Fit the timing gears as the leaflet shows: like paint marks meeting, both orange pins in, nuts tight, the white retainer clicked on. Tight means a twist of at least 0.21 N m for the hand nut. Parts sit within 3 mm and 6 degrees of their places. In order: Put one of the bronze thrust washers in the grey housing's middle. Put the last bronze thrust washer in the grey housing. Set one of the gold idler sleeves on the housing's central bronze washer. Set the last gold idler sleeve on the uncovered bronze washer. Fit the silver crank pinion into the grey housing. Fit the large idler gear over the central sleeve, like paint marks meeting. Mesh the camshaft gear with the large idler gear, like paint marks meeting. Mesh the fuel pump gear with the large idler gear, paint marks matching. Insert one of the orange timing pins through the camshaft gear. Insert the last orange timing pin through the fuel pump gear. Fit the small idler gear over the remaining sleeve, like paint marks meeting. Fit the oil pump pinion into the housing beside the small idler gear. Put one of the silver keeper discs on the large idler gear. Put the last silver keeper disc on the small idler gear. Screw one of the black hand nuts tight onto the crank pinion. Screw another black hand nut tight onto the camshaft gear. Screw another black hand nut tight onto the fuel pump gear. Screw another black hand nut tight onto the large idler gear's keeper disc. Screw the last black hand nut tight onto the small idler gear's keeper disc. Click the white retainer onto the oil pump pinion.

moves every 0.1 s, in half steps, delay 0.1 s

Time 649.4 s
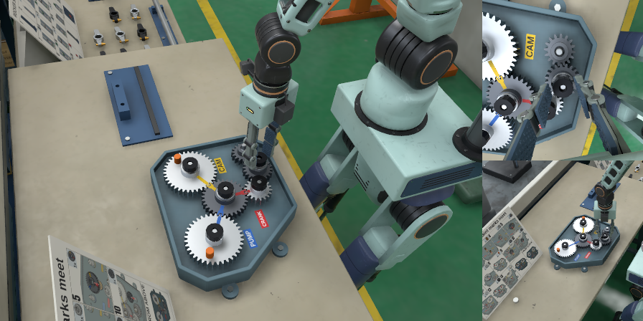C549 R524679410499600500572500570038e570535417

hold
hold
hold
hold
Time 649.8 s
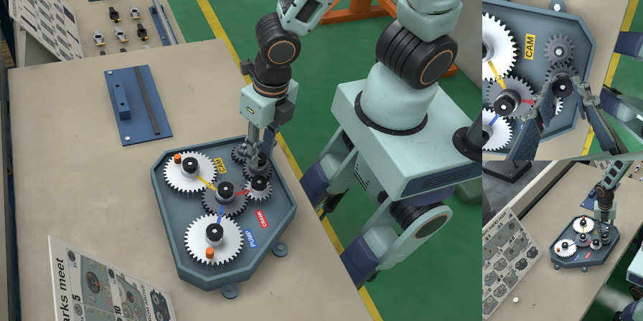C549 R524679410499600501572500570031e570535417

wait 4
R500500500500500500514
R500500500500500500509
hold
hold
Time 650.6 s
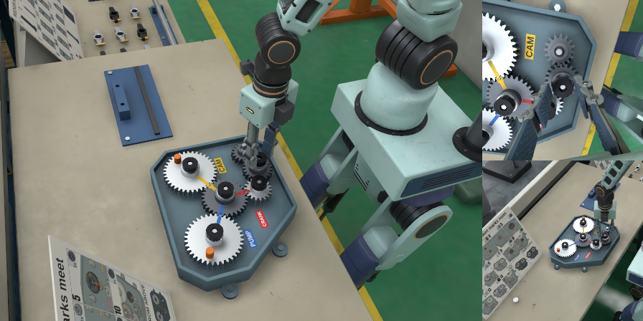C549 R524679410499600501572500570041e570535417

hold
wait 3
R500500500500500500478
hold
hold
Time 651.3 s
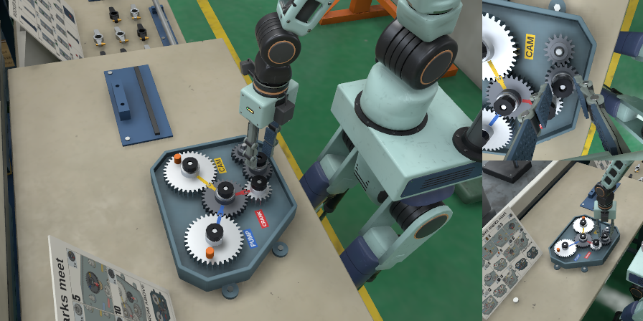C549 R524679410499600501572500570035e570535417

hold
hold
hold
hold
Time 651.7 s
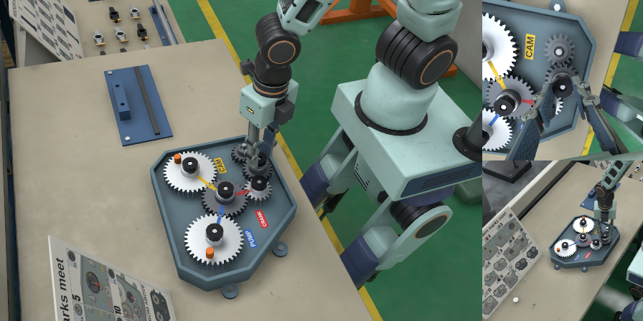C549 R524679410499600501572500570031e570535417

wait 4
R500500500500500500515
R500500500500500500509
hold
hold
hold
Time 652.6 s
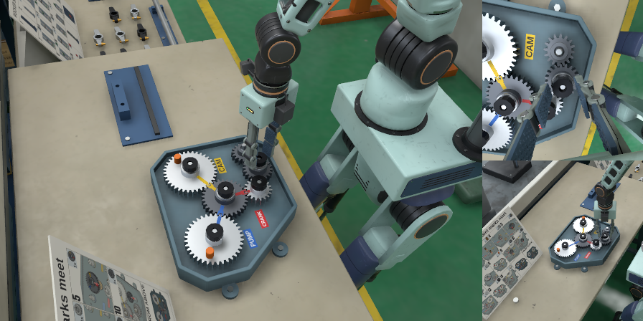C549 R524679410499600501572500570040e570535417

hold
hold
hold
R500500500500500500478
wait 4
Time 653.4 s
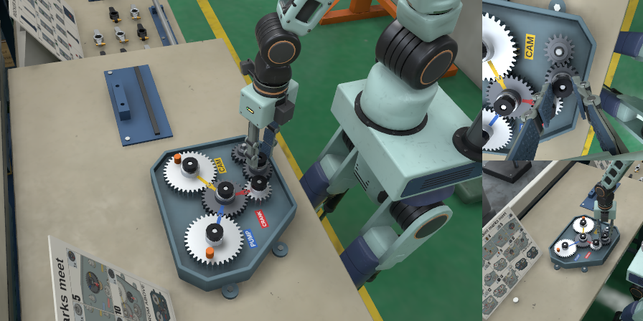C549 R524679410499600501572500570032e570535417

hold
hold
hold
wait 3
R500500500500500500514
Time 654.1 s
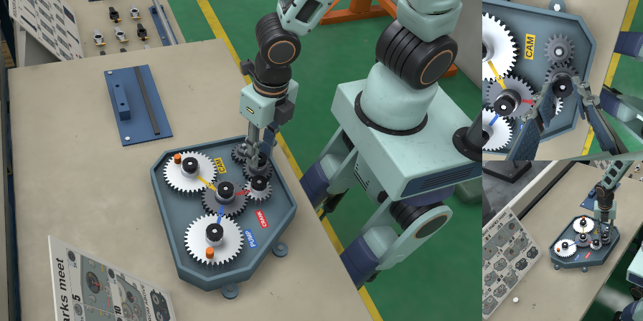C549 R524679410499600501572500570031e570535417

R500500500500500500509
hold
hold
hold
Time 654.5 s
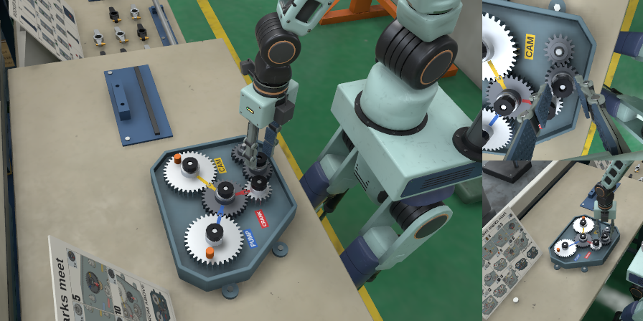C549 R524679410499600501572500570040e570535417

hold
hold
hold
R500500500500500500478
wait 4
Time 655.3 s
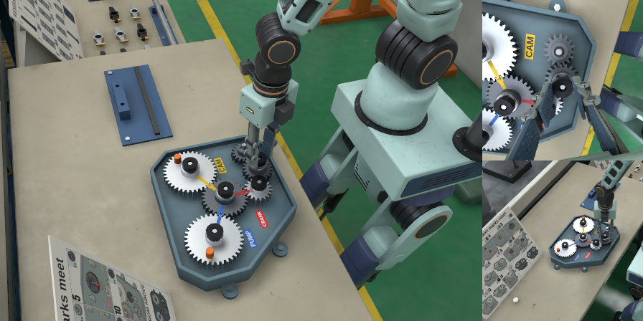C549 R524679410499600501572500570032e570535417

hold
hold
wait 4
R500500500500500500514
R500500500500500500509
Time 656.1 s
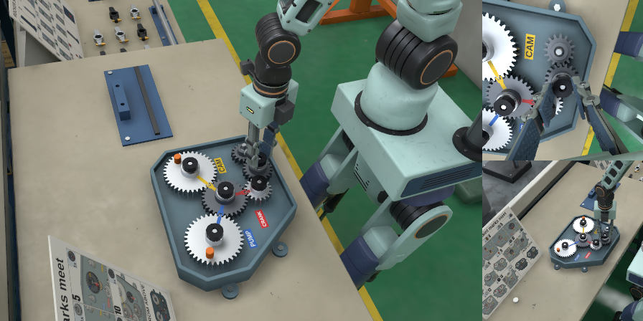C549 R524679410499600501572500570031e570535417

hold
hold
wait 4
R499500498500500500478
hold
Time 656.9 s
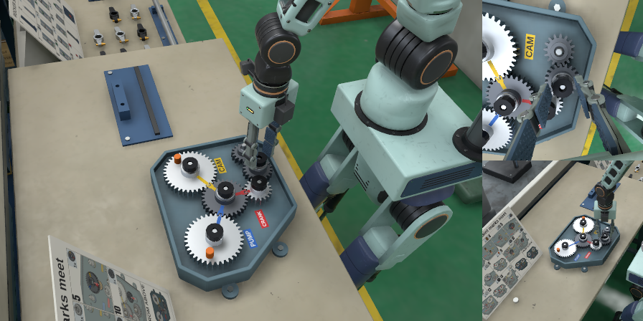C549 R524679410499600501572500570040e570535417

R500500500
hold
hold
hold
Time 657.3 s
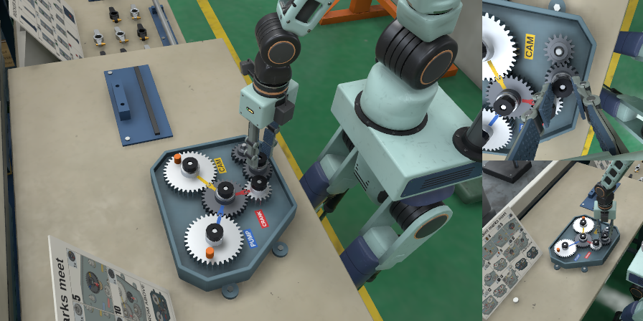C549 R524679410500600501572500570032e570535417

hold
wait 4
R500500500498500501514
R500500500498500501509
hold
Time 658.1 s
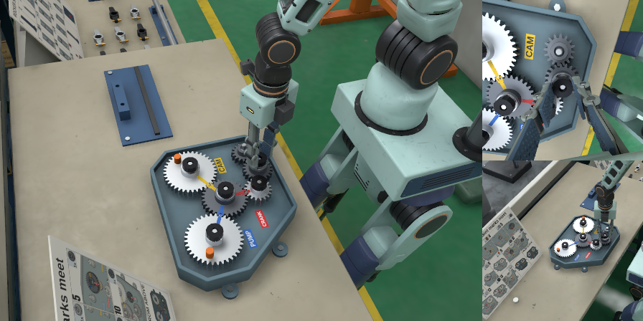C549 R524679410499600500572501570035e570535417

hold
hold
R500500500
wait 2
R500500500500500500478
hold
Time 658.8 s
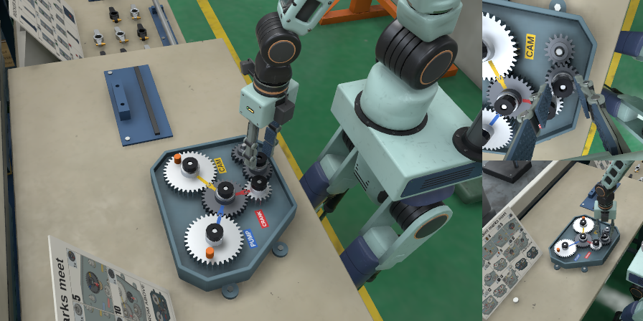C549 R524679410499600500572501570040e570535417

hold
hold
hold
hold
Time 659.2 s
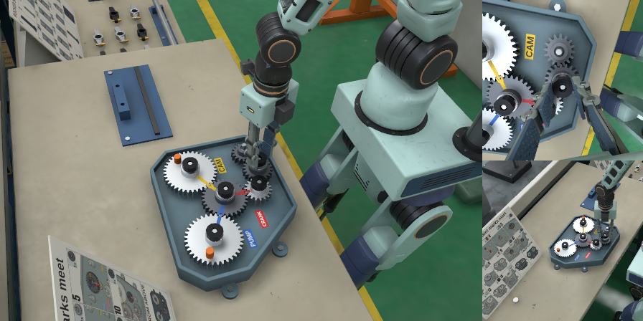C549 R524679410499600500572501570031e570535417

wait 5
R499500498500500500514
R499500498500500500509
hold
hold
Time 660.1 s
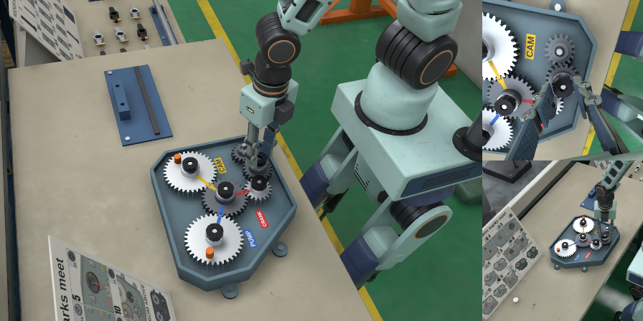C549 R523679410499600500572501570039e570535417

hold
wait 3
R500500500500500500478
hold
hold
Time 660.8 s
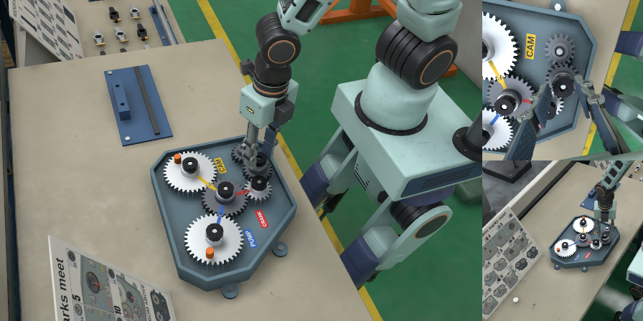C549 R524679410499600500572501570039e570535417

hold
hold
hold
hold
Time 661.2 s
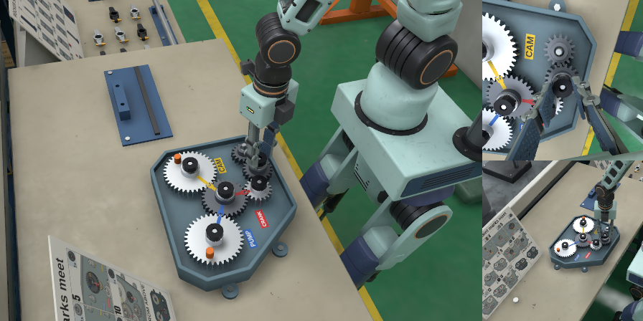C549 R524679410499600500572500570031e570535417

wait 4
R499500498500500500514
R499500498500500500509
hold
hold
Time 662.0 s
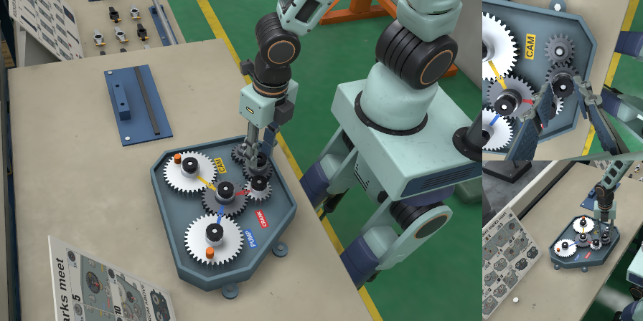C549 R523679410499600500572500570040e570535417

hold
hold
hold
hold
R501500502500500500478
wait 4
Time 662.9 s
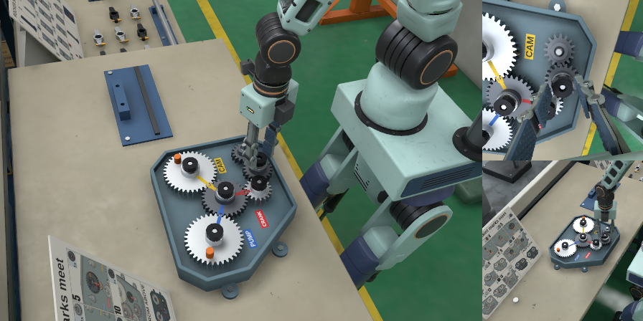C549 R524679410499600500572500570040e570535417

hold
hold
hold
hold
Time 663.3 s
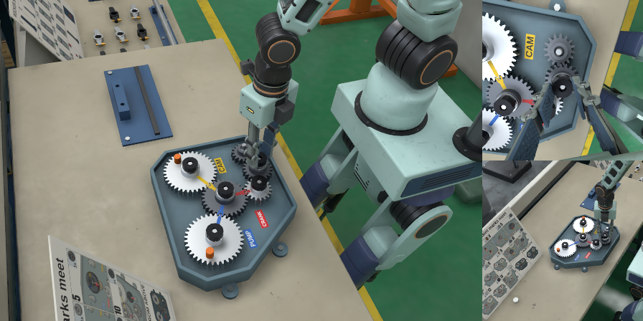C549 R524679410499600500572500570032e570535417

hold
hold
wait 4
R499500498500500500515
R499500498500500500509
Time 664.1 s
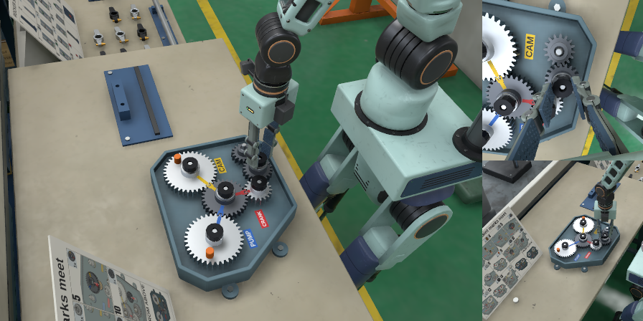C549 R524679410499600500572500570031e570535417

hold
hold
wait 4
R500500500500500500478
hold
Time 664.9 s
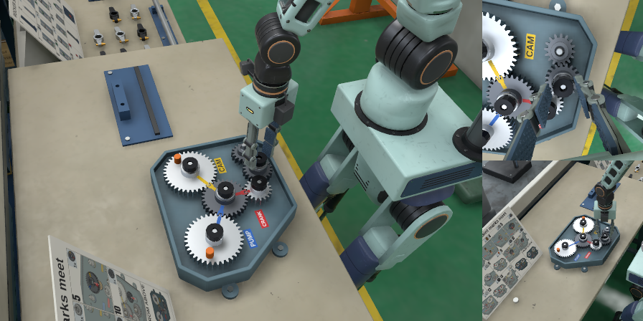C549 R524679410499600500572500570040e570535417

hold
hold
hold
hold
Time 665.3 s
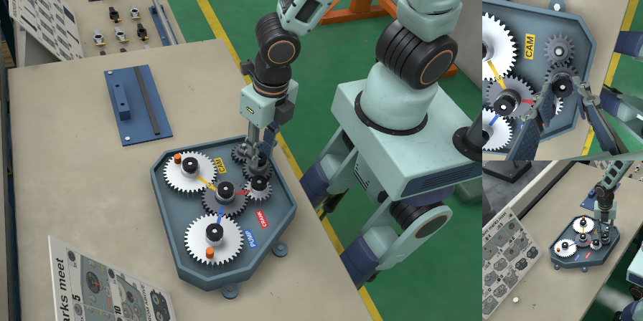C549 R524679410500600500572500570032e570535417

hold
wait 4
R500498500500500500515
R500498500500500500509
hold
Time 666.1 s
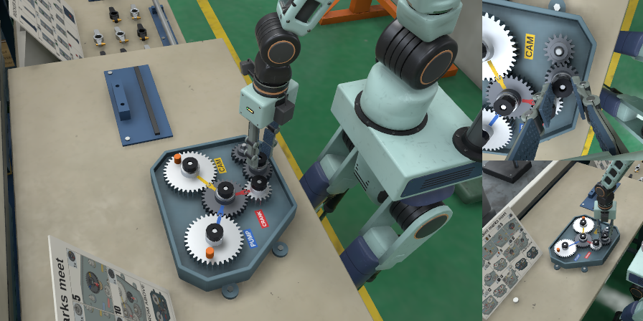C549 R524679410500600500572500570032e570535417

R500500500
hold
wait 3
R500500500500500500478
hold
